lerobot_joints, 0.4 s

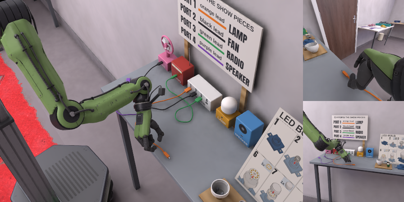R joints -9 42 92 -110 163, 282 -559 38, 17 -50 -85, -92 -39 4, 12, tips 17 28 107, 17 66 108, 6 44 74, -10 40 66. Torso joints 824. Base. Camera -163 -1194 1127, 38 55 -74, 76 -64 -8
{"j1.pos": -8.8, "j2.pos": 41.7, "j3.pos": 91.5, "j4.pos": -109.5, "j5.pos": 163.4, "grip.pos": 13, "thumb_x.pos": 17.3, "thumb_y.pos": 27.8, "thumb_z.pos": 106.6, "index_x.pos": 17.4, "index_y.pos": 66.3, "index_z.pos": 107.6, "middle_x.pos": 6.3, "middle_y.pos": 43.7, "middle_z.pos": 74.0, "ring_x.pos": -10.2, "ring_y.pos": 40.5, "ring_z.pos": 66.3, "t1.pos": 823.6, "forward.pos": 0.0, "left.pos": 0.0, "turn_left.pos": 0.0}

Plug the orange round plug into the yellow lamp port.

{"j1.pos": -5.1, "j2.pos": 41.5, "j3.pos": 81.4, "j4.pos": -101.8, "j5.pos": 162.1, "grip.pos": 13, "thumb_x.pos": 17.5, "thumb_y.pos": 27.2, "thumb_z.pos": 106.4, "index_x.pos": 17.3, "index_y.pos": 66.4, "index_z.pos": 107.5, "middle_x.pos": 6.3, "middle_y.pos": 43.8, "middle_z.pos": 74.1, "ring_x.pos": -10.1, "ring_y.pos": 40.7, "ring_z.pos": 66.8, "t1.pos": 823.5, "forward.pos": 0.0, "left.pos": 0.0, "turn_left.pos": 0.0}
